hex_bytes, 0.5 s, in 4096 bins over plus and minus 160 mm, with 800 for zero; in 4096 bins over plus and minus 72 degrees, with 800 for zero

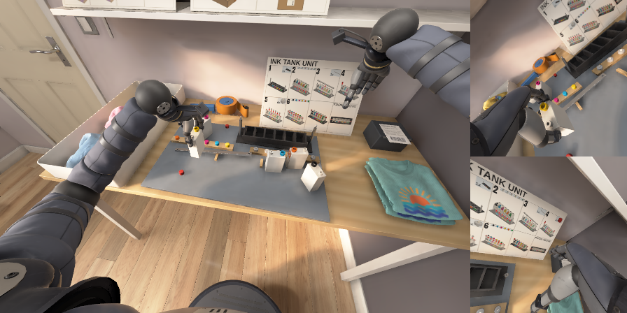R 369 287 517, 0 100 0, 61 0 80, 96, tips 15 -12 123, 21 106 124, 4 106 125, -13 107 122, -28 104 102. L -136 393 449, 0 100 0, -24 0 -97, 54, tips 15 -12 125, 23 -80 125, 6 -80 125, -10 -41 57, -22 -41 52. Base. Head 10 48. Camera 540, 0 74 67, 100 0 0

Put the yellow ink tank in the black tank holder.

800800800800800800000800800800800800800800800800800800800800800800D0E3D875F7FE7FD7E697B8008008008008008008008008007F47F27F47FB7FD7F1800800800800800
